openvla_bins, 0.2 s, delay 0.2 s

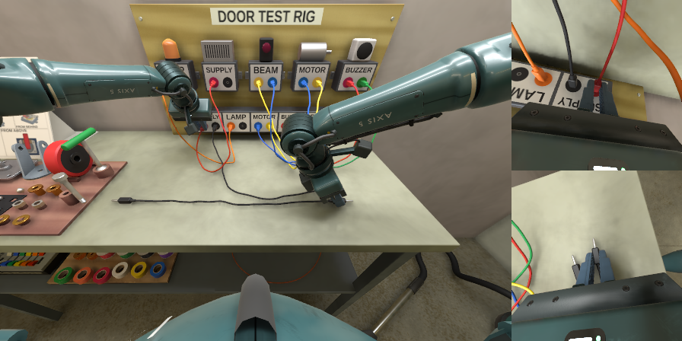R 197 68 418, 58 62 53, 0 65 -76, 11. L -185 -151 595, 1 25 97, -100 0 0, 11. Base. Head 0 40. Camera 335, 0 -77 -64

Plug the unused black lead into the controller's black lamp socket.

128 128 128 128 128 128 1 128 127 129 129 127 128 1 128 128 128 128 128
